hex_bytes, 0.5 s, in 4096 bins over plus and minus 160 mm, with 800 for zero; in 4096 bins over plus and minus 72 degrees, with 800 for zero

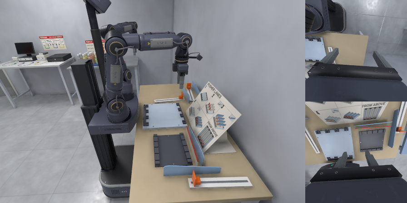R 140 325 742, -1 100 0, 3 0 -100, 56. L -178 282 1424, 0 100 0, -3 0 100, 110. Base. Camera 1500, -2 50 86, 100 4 0

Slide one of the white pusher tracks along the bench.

9EDE448AE7FE80680D7CA800800800800800800000800800800
